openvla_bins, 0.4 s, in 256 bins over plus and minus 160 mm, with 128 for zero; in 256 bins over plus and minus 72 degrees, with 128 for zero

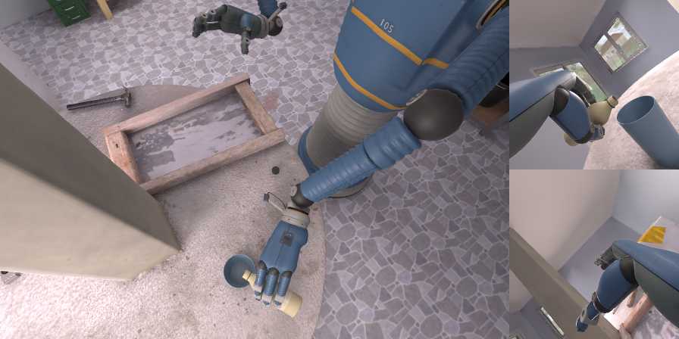R -115 -481 950, -29 78 -55, -88 -44 -16, 154, tips 26 -17 196, 37 167 199, 7 168 200, -22 168 194. L 38 373 846, -16 90 40, 34 -33 88, 57, tips 28 -31 198, 37 -114 200, 7 -115 200, -22 -111 193. Camera 1100, -1 -42 -91

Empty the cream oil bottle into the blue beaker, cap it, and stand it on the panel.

128 128 128 128 128 128 255 128 128 128 128 128 128 128 128 128 128 128 128 126 125 125 122 137 124 71 128 128 128 128 128 128 128 128 128 128 128 128
